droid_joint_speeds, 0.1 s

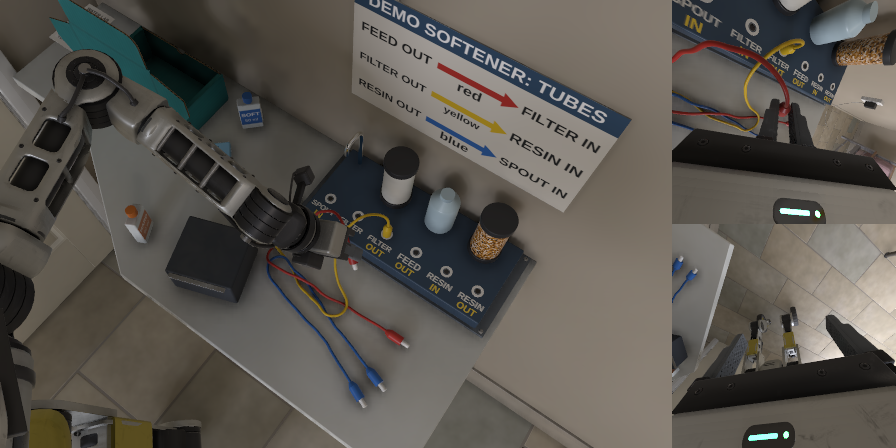R joints 108 45 -84 114 -71 101 -109, 371 -159 269, 0 0 -100, 0 -100 0, 110. L joints 101 67 -113 115 -123 55 -59, 505 300 121, 57 0 -82, 71 -49 50, 15. Torso joints 440. Base. Camera 427 -75 1005, 7 44 -90, 99 -16 0

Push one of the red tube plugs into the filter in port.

[0.00, 0.00, 0.00, 0.00, 0.00, 0.00, 0.00, 0.00, 0.04, 0.18, -0.15, 0.03, -0.44, 0.03, -0.90, 1.00, 0.000, 0.000, 0.000, 0.00]
